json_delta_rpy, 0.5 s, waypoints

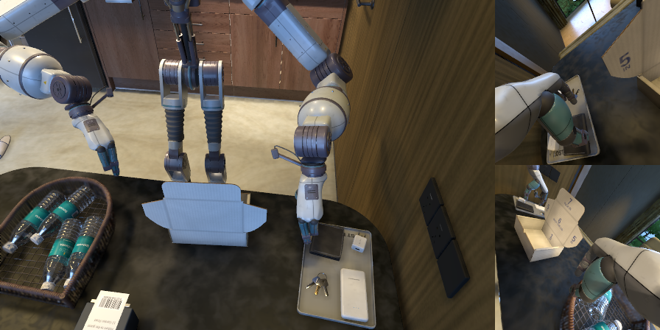R 546 -122 177, 14 9 -99, 80 58 17, 11, tips 21 36 153, 23 80 155, 8 54 93. L 669 463 107, -13 10 -99, -99 -4 13, 47, tips 21 -12 153, 21 -104 154, 8 -54 93. Base. Camera 1261 336 910, -72 -5 -70, -7 100 0

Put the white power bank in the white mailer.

{"right": {"position": {"x": 0.0, "y": 0.1, "z": -0.7}, "thumb": {"thumb_x": 0.2, "thumb_y": -0.4, "thumb_z": -0.1}, "index": {"index_x": -0.2, "index_y": 1.0, "index_z": 0.3}, "middle": {"middle_x": 0.0, "middle_y": -0.1, "middle_z": 0.4}}, "left": {"position": {"x": 61.9, "y": 53.2, "z": -3.8}, "rotation": {"roll": -0.1, "pitch": -4.3, "yaw": 33.1}, "thumb": {"thumb_x": 0.1, "thumb_y": -0.4, "thumb_z": 0.0}, "index": {"index_x": -0.2, "index_y": 0.2, "index_z": 0.0}, "middle": {"middle_x": 0.1, "middle_y": 0.0, "middle_z": -0.3}}, "base": {"forward": 0.1, "left": 0.1, "turn_left": 0.0}}
